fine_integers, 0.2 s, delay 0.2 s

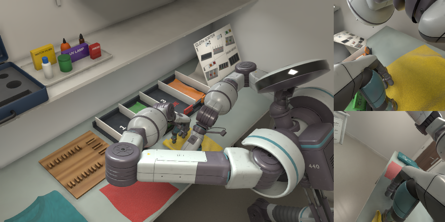R 429 190 28, -1 15 -99, -3 99 15, 40, tips 17 8 153, 30 68 155, 6 69 155. L 593 51 20, 0 -1 -100, -3 100 -1, 40, tips 17 -8 153, 30 -68 154, 6 -68 154. Base. Camera -143 965 1131, 53 -57 -63, -72 -69 2
42855,19047,2818,459,-31280,-2362,4021,1661,776,15336,3008,6800,15496,577,6874,15491,59282,5149,2003,535,-31407,173,3968,1734,-799,15271,3002,-6776,15418,579,-6838,15432,0,0,0

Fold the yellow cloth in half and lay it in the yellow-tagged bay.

42650,19639,2713,456,-31281,-2377,4012,1675,786,15312,3009,6793,15496,576,6892,15497,59255,5188,1914,533,-31406,164,3965,1750,-768,15270,3005,-6767,15396,577,-6941,15457,-12,-2,-1
